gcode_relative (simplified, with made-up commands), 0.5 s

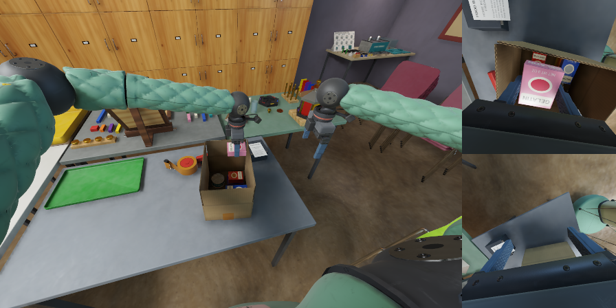R 540 -489 312, 0 0 -100, -96 27 0, 110. L 677 -229 250, 0 0 -100, -96 27 0, 64. Base. Camera 141 -33 751, 69 -22 -68, -31 -95 0

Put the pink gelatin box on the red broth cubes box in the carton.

T1 G91 G1 X0.3 Y0.1 Z-0.2
T2 G91 G1 X-1.0 Y-0.3 Z-107.1 A0.0 B0.0 C0.0 S57.2
